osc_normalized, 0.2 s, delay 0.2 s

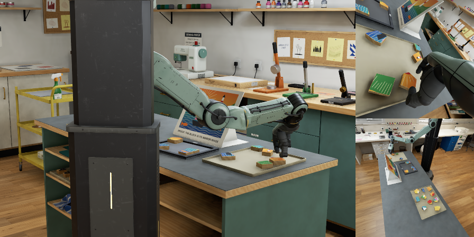R 483 -550 38, 0 0 -100, 99 17 0, 30, tips 21 22 130, 22 90 132, 8 53 89, -13 49 80. Base. Camera -1591 -321 599, 98 9 -20, 9 -100 0

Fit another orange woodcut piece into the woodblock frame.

[-0.001, -0.002, -0.045, 0.000, 0.000, 0.000, 0.47, 0.000, 0.000, 0.000, 0.000, 0.000, 0.000, 0.000, 0.000, 0.000, 0.000, 0.000, 0.000, 0.000, 0.000, 0.000]
